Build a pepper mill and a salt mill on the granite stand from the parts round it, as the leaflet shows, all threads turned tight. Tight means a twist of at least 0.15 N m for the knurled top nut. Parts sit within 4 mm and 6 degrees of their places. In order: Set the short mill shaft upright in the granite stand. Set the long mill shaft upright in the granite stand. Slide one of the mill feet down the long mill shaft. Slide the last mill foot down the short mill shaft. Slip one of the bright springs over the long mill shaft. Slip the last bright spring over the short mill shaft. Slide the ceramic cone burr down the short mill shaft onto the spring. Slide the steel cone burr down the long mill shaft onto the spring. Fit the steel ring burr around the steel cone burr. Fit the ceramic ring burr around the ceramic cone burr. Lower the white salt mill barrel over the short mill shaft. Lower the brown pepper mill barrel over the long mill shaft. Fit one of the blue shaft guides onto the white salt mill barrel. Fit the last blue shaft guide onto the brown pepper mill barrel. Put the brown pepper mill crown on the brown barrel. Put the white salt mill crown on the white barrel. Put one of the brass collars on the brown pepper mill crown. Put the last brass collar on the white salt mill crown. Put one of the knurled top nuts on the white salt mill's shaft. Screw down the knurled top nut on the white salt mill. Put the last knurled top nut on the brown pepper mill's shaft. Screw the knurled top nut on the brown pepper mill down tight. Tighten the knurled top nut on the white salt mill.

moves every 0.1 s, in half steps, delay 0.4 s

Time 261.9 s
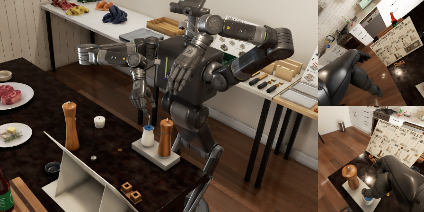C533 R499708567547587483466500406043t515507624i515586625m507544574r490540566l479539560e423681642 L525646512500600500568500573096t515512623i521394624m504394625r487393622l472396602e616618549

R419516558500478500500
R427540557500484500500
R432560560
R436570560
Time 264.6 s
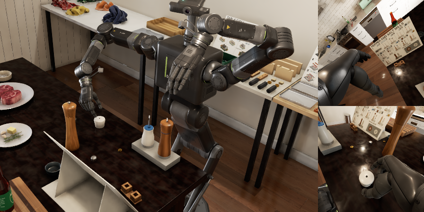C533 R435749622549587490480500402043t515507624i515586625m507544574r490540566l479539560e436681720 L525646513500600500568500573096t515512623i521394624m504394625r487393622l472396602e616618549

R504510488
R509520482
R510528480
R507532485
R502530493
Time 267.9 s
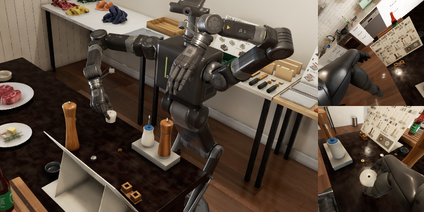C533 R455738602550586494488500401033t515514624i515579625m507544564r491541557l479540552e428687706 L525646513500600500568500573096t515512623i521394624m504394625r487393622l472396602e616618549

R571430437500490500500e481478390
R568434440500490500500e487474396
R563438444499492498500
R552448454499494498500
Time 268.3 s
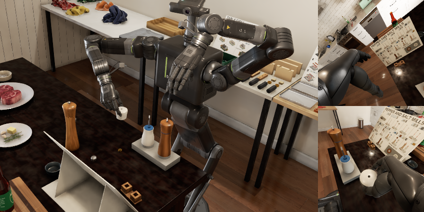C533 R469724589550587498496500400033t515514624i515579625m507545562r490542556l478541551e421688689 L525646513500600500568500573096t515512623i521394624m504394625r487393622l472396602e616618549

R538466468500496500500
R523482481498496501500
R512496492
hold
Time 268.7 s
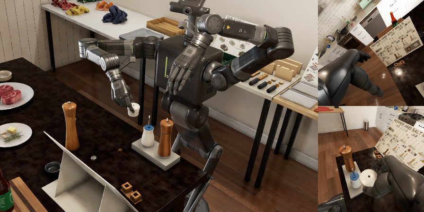C533 R485710575550587502503500400033t515514624i515579625m507545562r490543556l478541551e418682663 L525646512500600500568500573096t515512623i521394624m504394625r487393622l472396602e616618549

hold
hold
hold
hold
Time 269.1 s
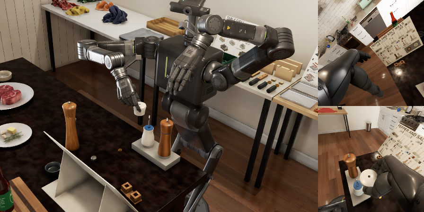C533 R489707572550587503506500400033t515514624i515579625m507545562r490543556l478541551e419681658 L526646512500600500568500573096t515512623i521394624m504394625r487393622l472396602e616618549

hold
R499498504
hold
R499498504
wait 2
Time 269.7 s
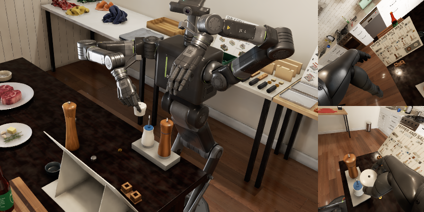C533 R489707572550587503506500400033t515514624i515579625m507545562r490543556l478541551e419682658 L525646512500600500568500573096t515512623i521394624m504394625r487393622l472396602e616618549

hold
R507500502
R516500503
R529498505
R537498504
R544500504
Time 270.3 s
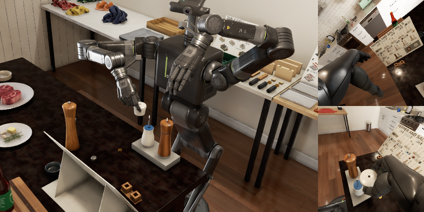C533 R489707572550587503506500400033t515514624i515579625m507545562r490543556l478541551e419682659 L525646512500600500568500573096t515512623i521394624m504394625r487393622l472396602e616618549

R541504503
R528510503
R514518504
R503522503
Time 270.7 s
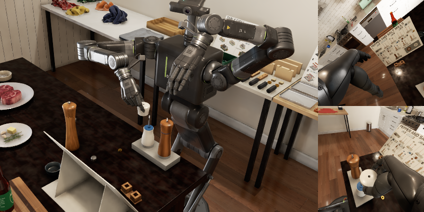C533 R495707572550587503506500400033t515514624i515579625m507545562r490543556l478541551e419681654 L525646512500600500568500573096t515512623i521394624m504394625r487393622l472396602e616618549

R499520503
R499516503
R499512503
Re500496500
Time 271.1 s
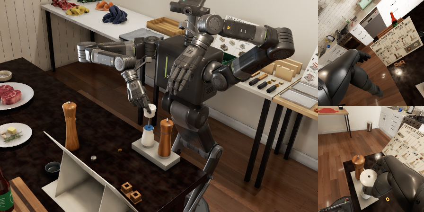C533 R500710573550587503506500400033t515514624i515579625m507545562r490543556l478541551e420683652 L526646512500600500568500573096t515512623i521394624m504394625r487393622l472396602e616618549

hold
hold
hold
hold
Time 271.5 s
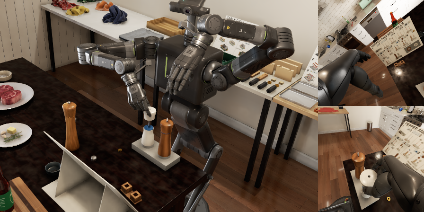C533 R500713573550587503506500400033t515514624i515579625m507545562r490543556l478541551e420685652 L525646512500600500568500573096t515512623i521394624m504394625r487393622l472396602e616618549

R498506501
R498516501
R499530503
R501540502
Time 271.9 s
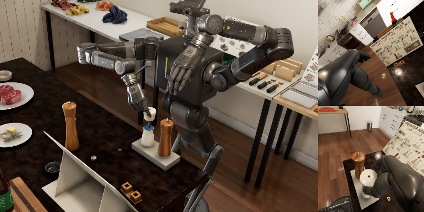C533 R500714573550587503506500400033t515514624i515579625m507545562r490543556l478541551e420684652 L526646512500600500568500573096t515512623i521394624m504394625r487393622l472396602e616618549

R501544502
R501540502
R499530503
R499520503
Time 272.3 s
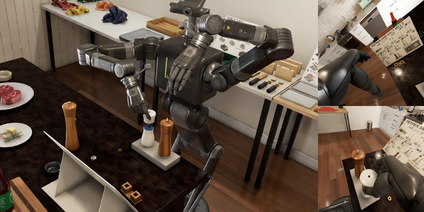C533 R500718573550587503506500400033t515514624i515579625m507545562r490543556l478541551e420686653 L526646512500600500568500573096t515512623i521394624m504394625r487393622l472396602e616618549

hold
hold
Rt500527495
hold
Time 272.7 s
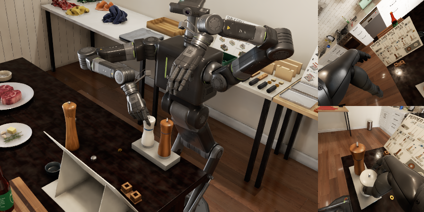C533 R500726573550587503506500400033t515514624i515579625m507545562r490543556l478541551e420691653 L526646512500600500568500573096t515512623i521394624m504394625r487393622l472396602e616618549

hold
R501500502t500514498i502486498
Rt501500500i500500501
Rt501499500i500501500
Rt500499500i499501500
Rt500498500i500501500
Rt500498500i500502500
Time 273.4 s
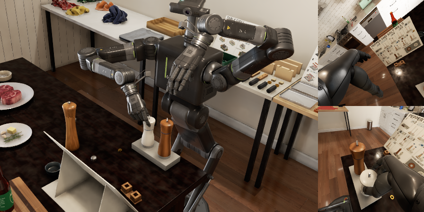C533 R500726573550587503506500400034t514513624i515579626m507545562r490543556l478541551e421691654 L526646512500600500568500573096t515512623i521394624m504394625r487393622l472396602e616618549

Rt500494500i500507500m500499504r500499504l500500502
Rt500495500i500505500m500499506l500499503
Rt500497500m500500507r500498507l501498506
Rm500500506
R496494501m499500505r500501503l500500503
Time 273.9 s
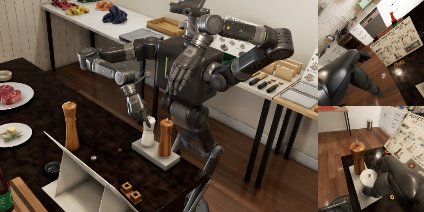C533 R500726573550587503506500400038t515510624i515583626m507545563r490543556l478541551e421692654 L526646512500600500568500573096t515512623i521394624m504394625r487393622l472396602e616618549

R492486501t500501500m499500504r500500502l500500502
R485474501m500500502r500500502l500500502
R479460501
R479458501r500499501
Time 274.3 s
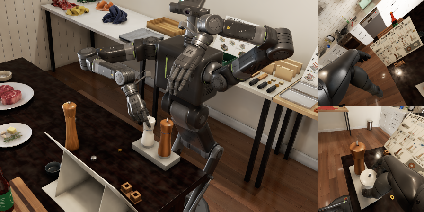C533 R500726573550587503506500400044t515506624i515587626m507544570r490541563l479539557e421692654 L526646512500600500568500573096t515512623i521394624m504394625r487393622l472396602e616618549

R484466501
R490480501
hold
R498496501
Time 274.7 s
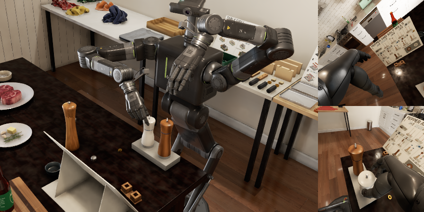C533 R497721572550587502506500400044t515507624i515587626m506544574r490541565l478539559e420688655 L526646512500600500568500573096t515512623i521394624m504394625r487393622l472396602e616618549

hold
hold
Rt500499500i500501500
Rt500496501i500506500
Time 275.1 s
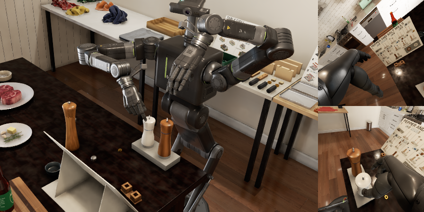C533 R495717572550587503506500400044t515507624i515587626m506544574r490540566l478539559e419686656 L526646512500600500568500573096t515512623i521394624m504394625r487393622l472396602e616618549

Rt500489500i500512499
Rt500485499i500515498
Rt501486498i501512498
hold
Rt500497499
hold
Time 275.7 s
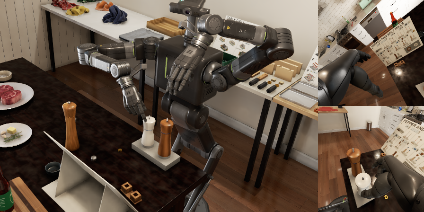C533 R495717572550587503506500400056t515499625i514596625m506544574r490540566l478539559e419686656 L526646512500600500568500573096t515512623i521394624m504394625r487393622l472396602e616618549

hold
R492502501t500509501i500496501
R483506500501498502500t500515502i500491502
R468518499500494506500t500515498i500486501e500498511
R457532498499492509500t500513492i500486496
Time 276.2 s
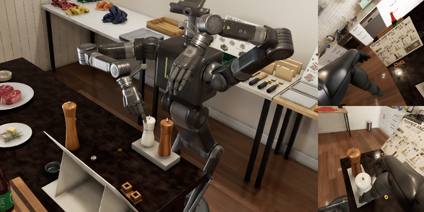C533 R495717572550587503506500400071t515488623i515606624m506544574r490540566l478539559e419686656 L526646512500600500568500573096t515512623i521394624m504394625r487393622l472396602e616618549

R441546495499490509500t500512484i499489491
R430560495500488511500t500510486i500489484
R432574494498486513500t501510490i501490486
R439586496497484516500t502511496i502490492
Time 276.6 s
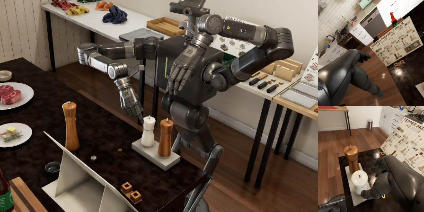C533 R491720572547588504508500400049t515504623i515592625m506544574r490540566l478539559e419687657 L526646512500600500568500573096t515512623i521394624m504394625r487393622l472396602e616618549

R450596496495484517500t501507499i501490498
R459596497495484517500t500503500i500495500e506530500
R468588499496486514500i501496500
R470578500496488514500i500498500
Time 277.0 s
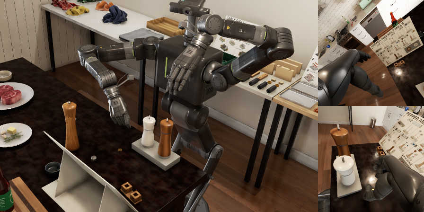C533 R478733570540591507517500401027t516518607i516577608m506544574r490540566l478539559e419691661 L525646513500600500568500573096t515512623i521394624m504394625r487393622l472396602e616618549

R479564501497492510500t500501500
R485552499498494507500t500500499i500498499
R492536501t501504498i501496498m500500498r500500498l500500499
R496524501t501502500i500501500m500500501r500500501l500500501
